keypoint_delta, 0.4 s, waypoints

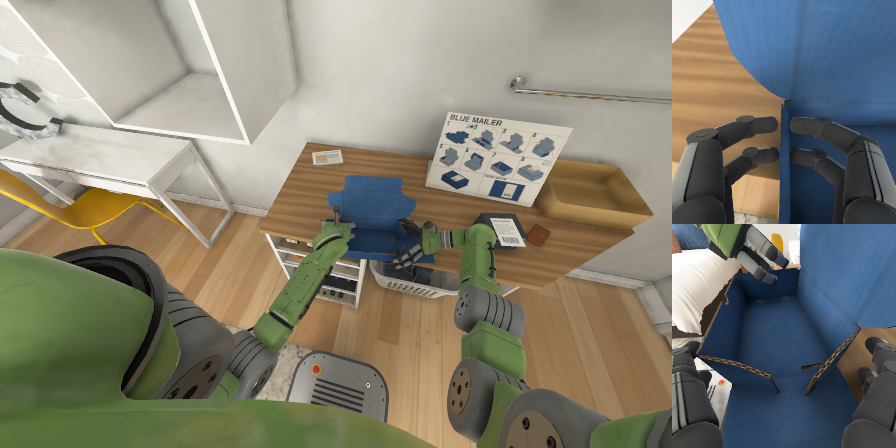R 194 699 430, -88 41 23, 26 3 96, 126, tips 19 -92 135, 18 92 135, -18 92 135, -18 -92 135. L -8 670 484, 9 67 74, 99 0 -12, 11, tips 19 13 128, 18 -14 129, -18 -13 129, -18 14 128. Base. Camera 729, -3 81 59, 100 3 0

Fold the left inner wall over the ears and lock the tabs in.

R500500500501501504499500496t500500500i500499501m500500500r500500500 L487502502515496498535501497t499494502i500505501m500504502r500498503 B500500500
